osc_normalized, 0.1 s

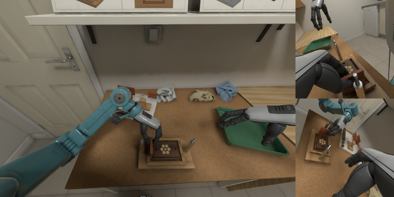R 413 -265 192, 0 0 -100, 42 91 0, 96, tips 15 -12 123, 21 106 124, 4 106 125. L 371 33 90, -41 -12 -91, -17 98 -5, 4, tips 15 -37 124, 20 -56 126, 4 -56 125. Base. Head 11 43. Camera 196 15 499, 72 13 -68, 18 -98 0

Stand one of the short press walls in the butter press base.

[0.000, 0.000, 0.000, 0.000, 0.000, 0.000, -1.00, 0.000, 0.000, 0.000, 0.000, 0.000, 0.000, 0.000, 0.000, 0.000, 0.000, 0.000, -0.008, 0.000, 0.000, 0.000, 1.00, 0.000, 0.000, 0.000, 0.000, 0.000, 0.000, 0.000, 0.000, 0.000, 0.000, 0.000, 0.000, 0.000, 0.000]
